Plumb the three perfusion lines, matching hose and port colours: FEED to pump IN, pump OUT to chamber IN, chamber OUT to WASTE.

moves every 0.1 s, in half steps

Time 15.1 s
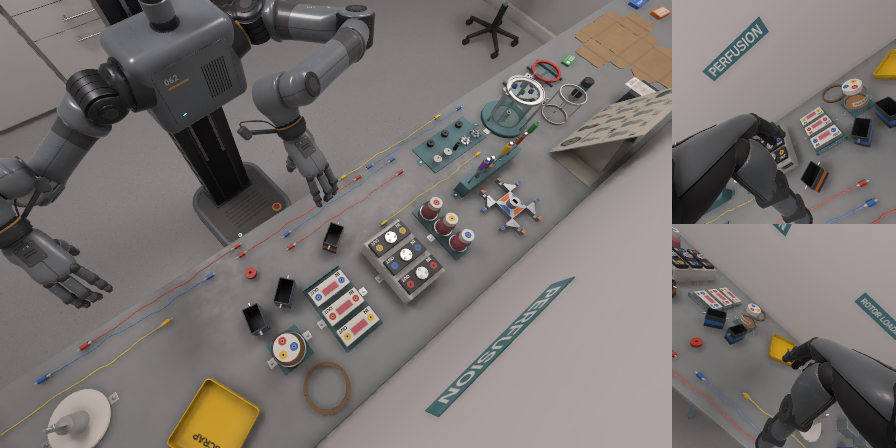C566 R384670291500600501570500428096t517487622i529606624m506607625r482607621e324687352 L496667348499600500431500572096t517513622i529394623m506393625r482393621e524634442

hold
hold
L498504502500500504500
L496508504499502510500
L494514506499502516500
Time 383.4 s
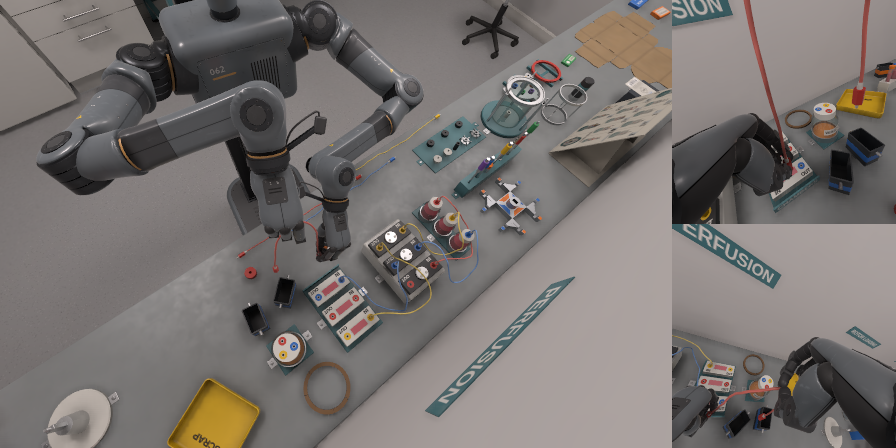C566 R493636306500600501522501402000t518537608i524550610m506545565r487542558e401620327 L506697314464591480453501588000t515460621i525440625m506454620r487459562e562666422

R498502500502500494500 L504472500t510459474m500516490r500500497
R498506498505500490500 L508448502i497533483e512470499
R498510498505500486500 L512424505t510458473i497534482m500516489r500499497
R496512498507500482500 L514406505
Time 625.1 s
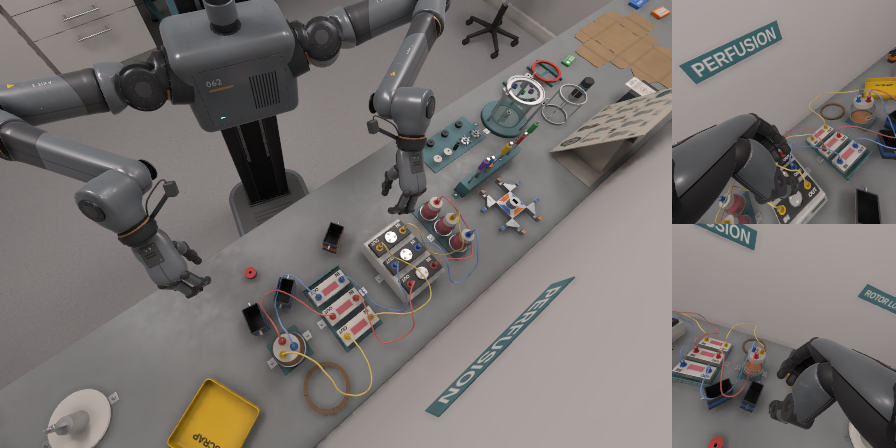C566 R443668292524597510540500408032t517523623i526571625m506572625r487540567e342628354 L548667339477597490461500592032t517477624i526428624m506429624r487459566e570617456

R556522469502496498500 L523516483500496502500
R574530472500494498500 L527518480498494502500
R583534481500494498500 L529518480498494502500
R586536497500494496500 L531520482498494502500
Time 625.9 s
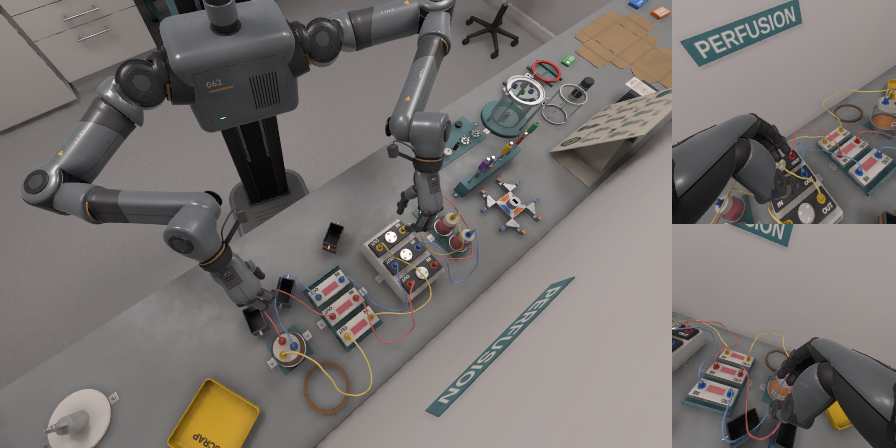C566 R478683290526595516549501413032t517523623i526571625m506572625r487540567e367656330 L560676330473595486453500588032t517477624i526428624m506429624r487459566e573624450

R588540505500492496500e569530478 L524530493498490502500
R586538501502494496500e571524480 L524532497498490504500
R586538497502494496500e573524484 L522534499498490504500
R587540493500494496500e575524488 L522534499498490504500
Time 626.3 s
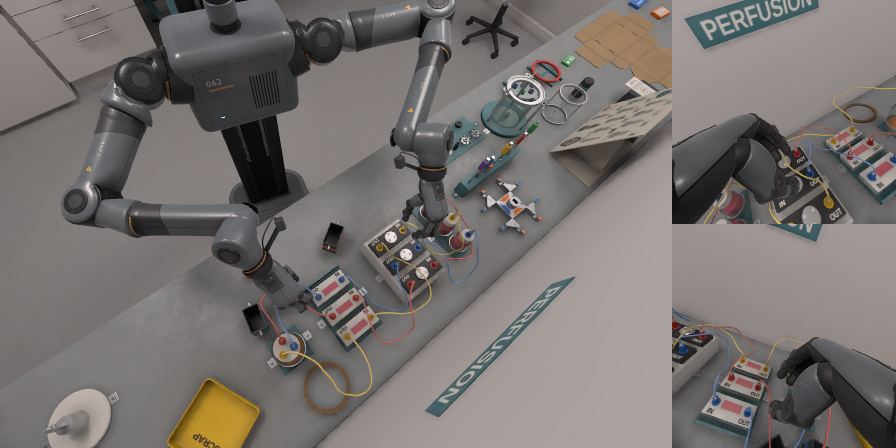C566 R498692290527594519554501416032t517523623i526571625m506572625r487540567e384662326 L565683329472594482447500585032t517477624i526428624m506429624r487459566e574627449

R587538493500492496500 L524534497498492504500
R587538493502492496500 L522532495496492504500
R587538493502494494500 L522530495498490504500
R579544493500494494500 L518526497498492502500
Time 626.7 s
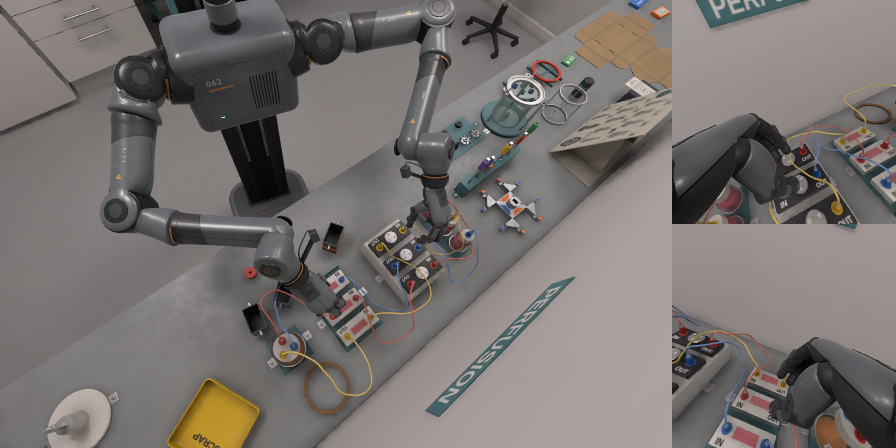C566 R517701289528593522559501419032t517523623i526571625m506572625r487540567e402666325 L570690328470593479441500581032t517477624i526428624m506429624r487459566e574630448

R566552494500496496500 L514520497498494502500
R546566495500498498500 L508512498
R528578496500498498500 L502504498
R510586497 L500500500
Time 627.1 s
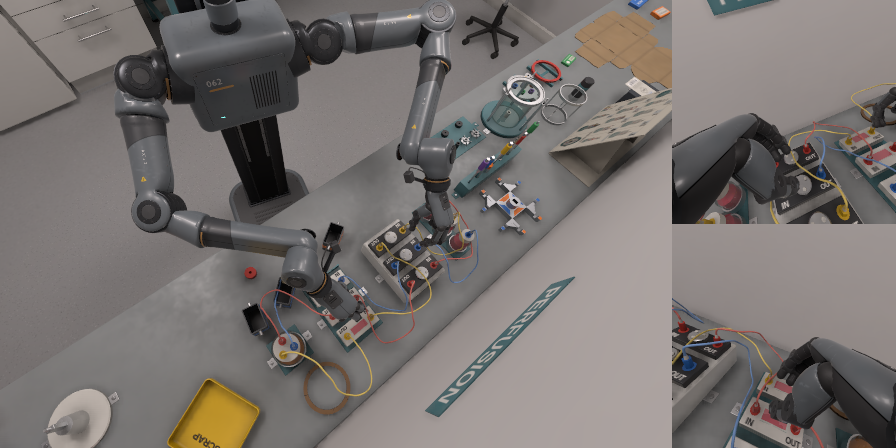C566 R529715288529593523562501421032t517523623i526571625m506572625r487540567e414671328 L573694327470593477439500579032t517477624i526428624m506429624r487459566e575632448

R500584496e511526517
R498572498
R498554498 L500500500
R498536500
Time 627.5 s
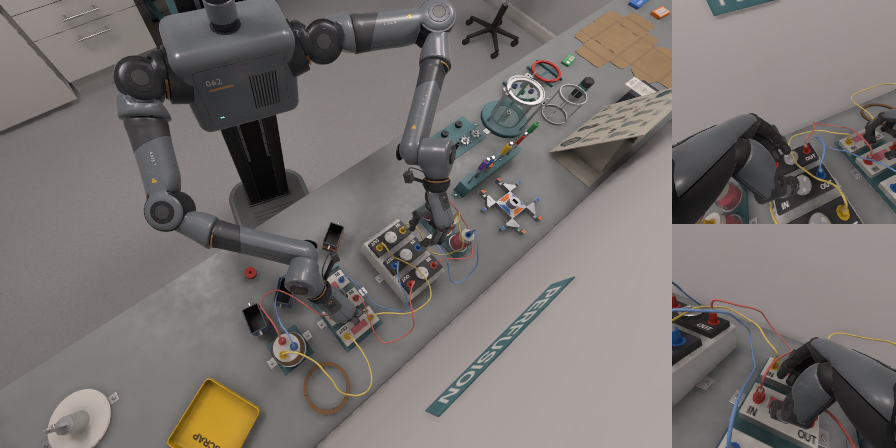C566 R529731288529593523561500421032t517523623i526571625m506572625r487540567e417676331 L573694327470593477439500579032t517477624i526428624m506429624r487459566e575632448

R498520500
R500508500
hold
hold
hold
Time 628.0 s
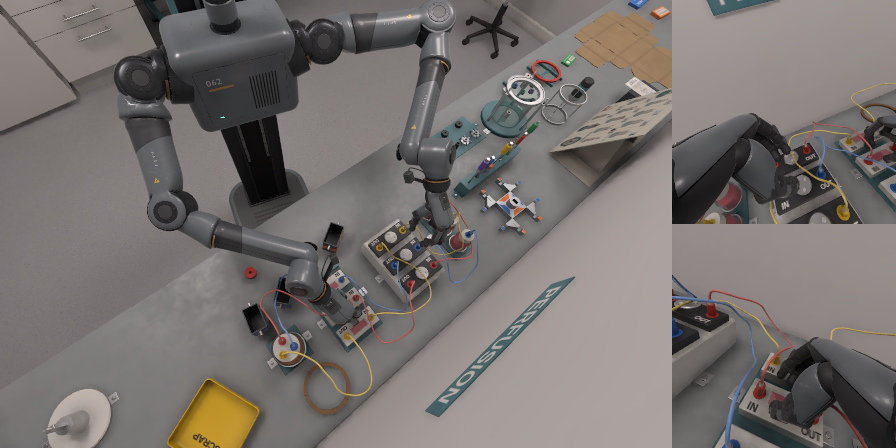C566 R529734288529593523561500421032t517523623i526571625m506572625r487540567e417677332 L573694327470593477439500579032t517477624i526428624m506429624r487459566e575632448

R502500502
R506502506
R509506511
R513508515
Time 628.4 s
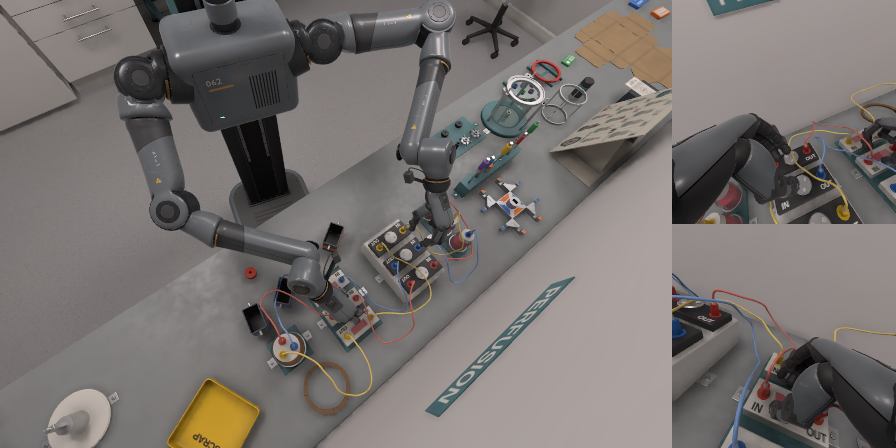C566 R531735290529593523561500421032t517523623i526571625m506572625r487540567e418677332 L573694327470593477439500579032t517477624i526428624m506429624r487459566e575632448

R515508517
R515508517
R509506511
R506504506
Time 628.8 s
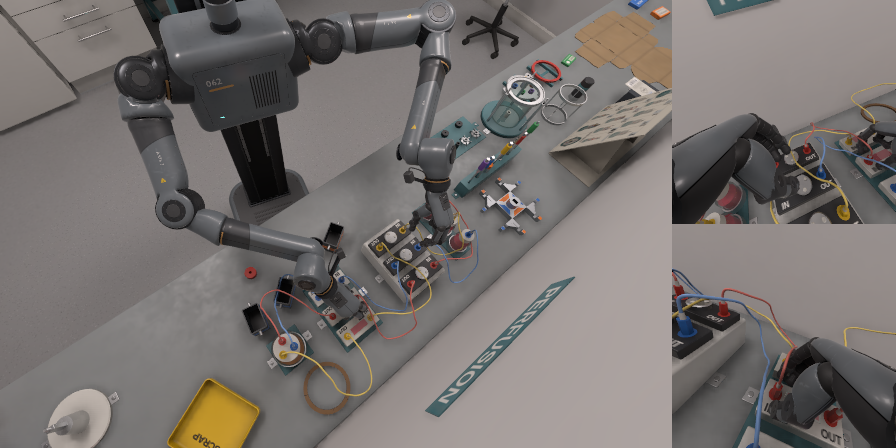C566 R533736293529593523561500421032t517523623i526571625m506572625r487540567e420678334 L573694327470593477439500579032t517477624i526428624m506429624r487459566e575632448

R504502504
hold
hold
hold
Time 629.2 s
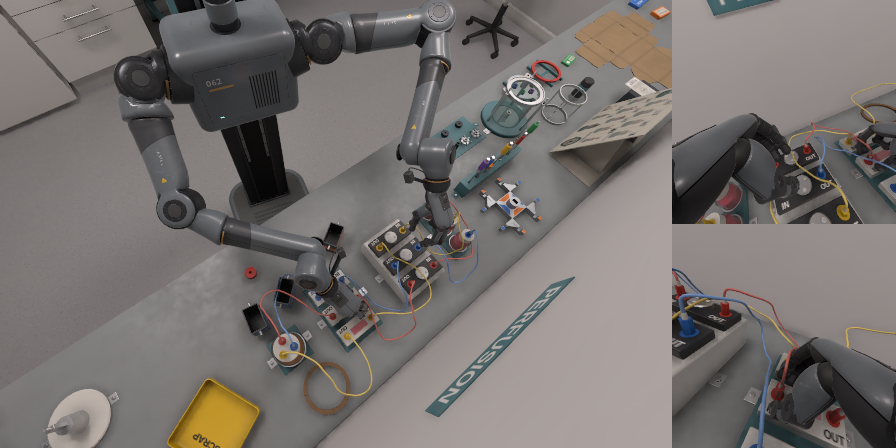C566 R534736293529593523561500421032t517523623i526571625m506572625r487540567e421679334 L573694327470593477439500579032t517477624i526428624m506429624r487459566e575632448

Rt500504500i499494500m500495500
hold
Ri499494500m500498500
Rt500503500i499494500m500500499
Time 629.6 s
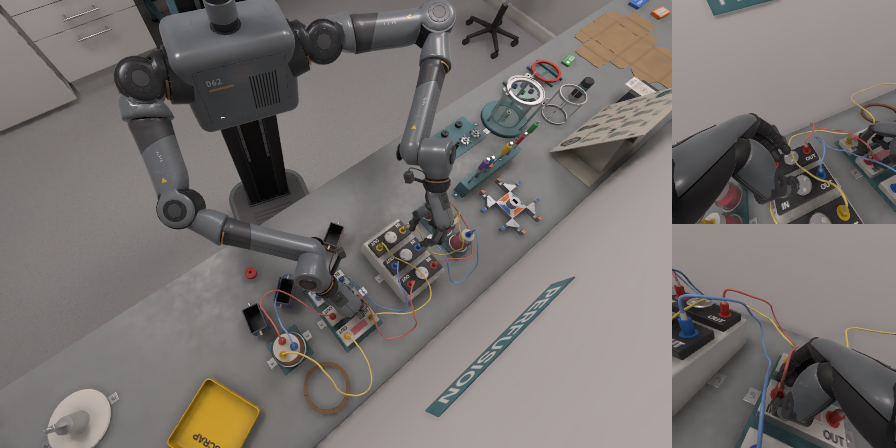C566 R534736293529593523561500421025t517526623i525565625m506570625r487540567e421679334 L573694327470593477439500579032t517477624i526428624m506429624r487459566e575632448

Rt500503500i499494500
Rt500503500i499494499
Rt500503501i499494500
Rt500503500i499494500
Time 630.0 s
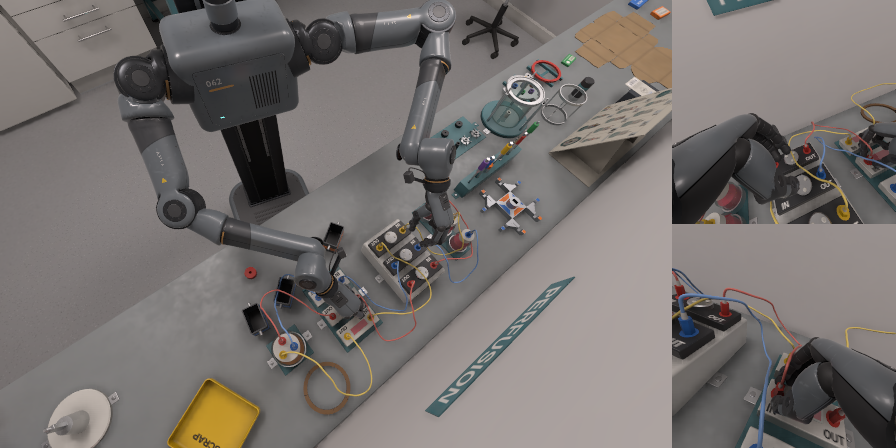C566 R534736293529593523561500421018t517530624i524558625m506571625r487540567e421679334 L573694327470593477439500579032t517477624i526428624m506429624r487459566e575632448

Rt500504500
Rt500505500i500500499
Rt500505500
Rt501510497i499491498m500495499r500500499
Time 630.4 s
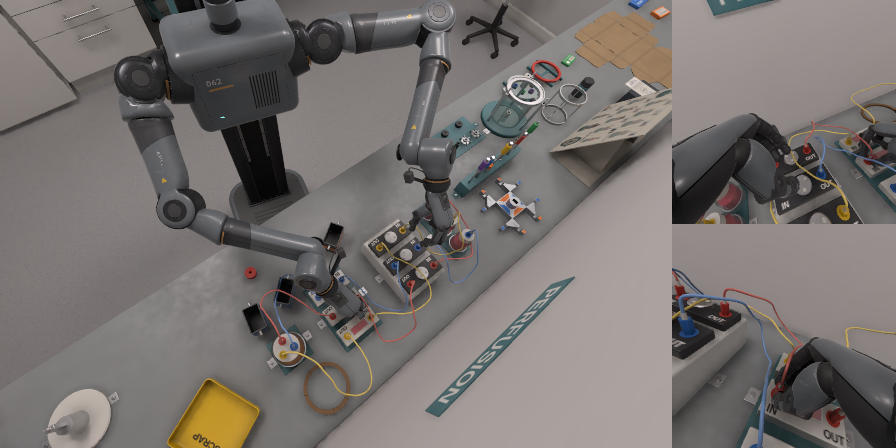C566 R534736293529593523561500421015t517533624i525558625m506571625r487540567e421679334 L573694327470593477439500579032t517477624i526428624m506429624r487459566e575632448

Rt503528488i498481494m500485495r500500497
Rt505536481i498476490m500480492
Rt506537480i498474488m500479491r500500497
Rt508540477i498472486m500477490r500500497
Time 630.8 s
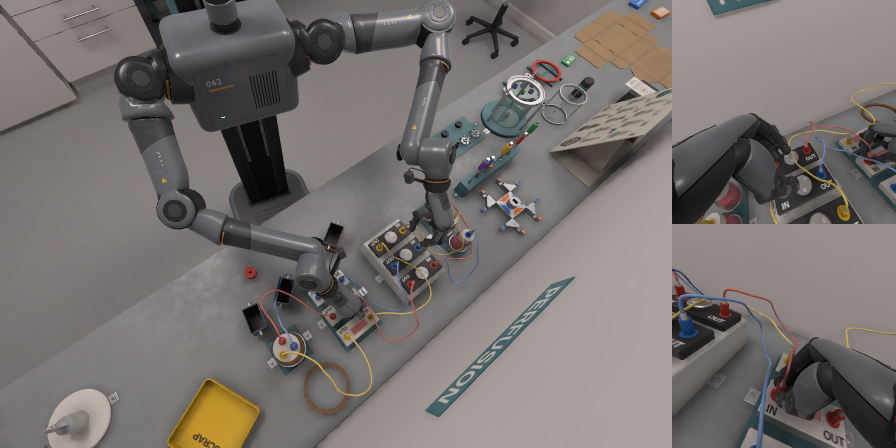C566 R534736293530593523561500421008t513538622i524556626m506570625r487540563e421679334 L573694327470593477439500579032t517477624i526428624m506429624r487459566e575632448

Rt510542473i497470484m500474488r500500497
R498500502500500500500t512543472i497468483m500473487r500500497
Rm500473487r500500497
R494500506t509518488i498475486m500475487
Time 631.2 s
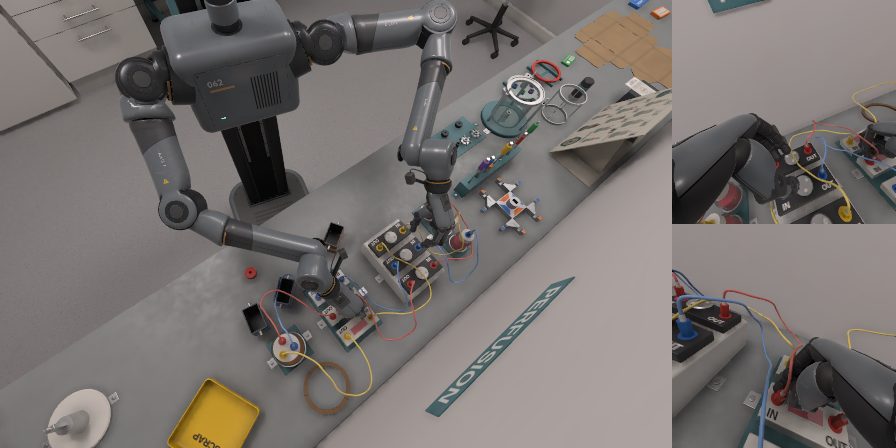C566 R535736292530593523562499421000t513562611i523547623m506566624r487540560e421678334 L573694327470593477439500579032t517477624i526428624m506429624r487459566e575632448

Ri498476487r500501497
Rm500475487
Rt509517488i498475486m500474487
Rt509518487i498475485m500474486r500501499
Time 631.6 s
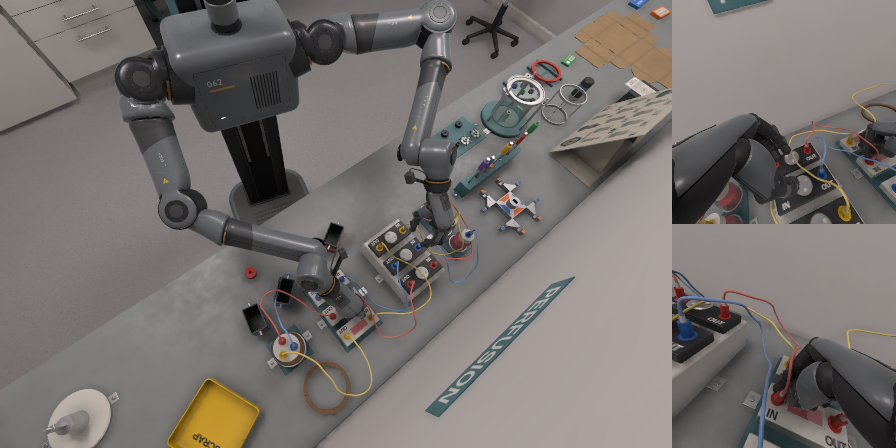C566 R535736292530593523562499421000t513562612i523546623m506565625r487541557e421678334 L573694327470593477439500579032t517477624i526428624m506429624r487459566e575632448

Ri498475485m500474486r500502499
Rm500474485
Ri498475485
R496496502500500500500m500473485
